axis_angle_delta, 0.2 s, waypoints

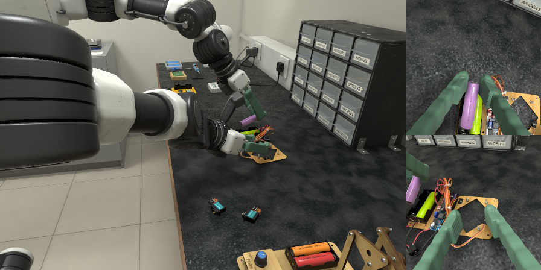R 840 117 51, 78 42 -47, 48 -88 0, 34. L 896 264 70, 59 -1 -81, 15 -98 12, 16. Camera 592 -479 421, 16 86 -48, 98 -18 0

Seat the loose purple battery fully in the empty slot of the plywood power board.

right position: 0.7 0.3 -1.8; rotation: 0.57 -0.62 -0.53 0.1
left position: 0.1 0.0 -1.7; rotation: -0.86 -0.51 -0.08 0.5; gripper: 0.0
